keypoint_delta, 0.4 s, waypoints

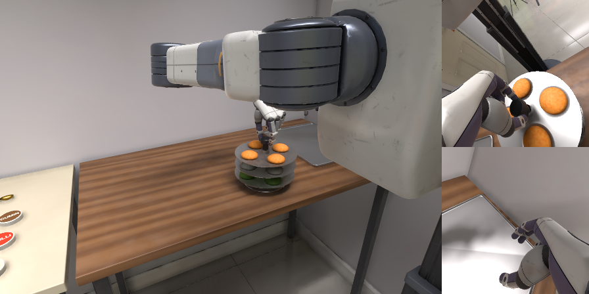R 368 329 1060, 0 100 0, 82 0 58, 66, tips 15 6 124, 24 87 126, 6 87 125, -10 40 66, -21 39 59. L 132 331 773, 1 100 1, -51 -1 86, 15, tips 16 -26 124, 15 -67 125, 6 -45 63, -10 -42 56, -22 -42 51. Base. Camera 484, -1 42 91, 100 3 0

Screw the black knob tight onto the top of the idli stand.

R500501501495499498503499503t500500500i500500500m500501500r500500500l500500499 L500506502520501487475500507t503470490i505530488m500500500r500500500l500500500 B500500500
